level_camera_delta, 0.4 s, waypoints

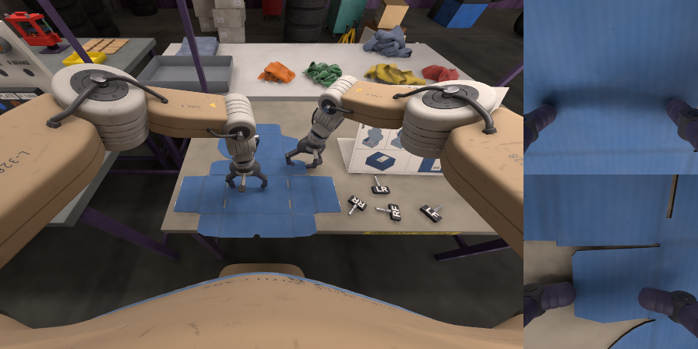R 143 536 412, -20 98 1, -98 -20 0, 45, tips 0 -34 132, 0 28 130. L -50 532 324, 1 100 7, -100 1 0, 90, tips 0 54 146, 0 -53 146. Base. Head 0 55. Camera 550, 0 82 57, 100 0 0

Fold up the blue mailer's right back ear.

R478462499510500501490t500511497i500500500 L500508499500500499501t500500500i500499501 B500500500
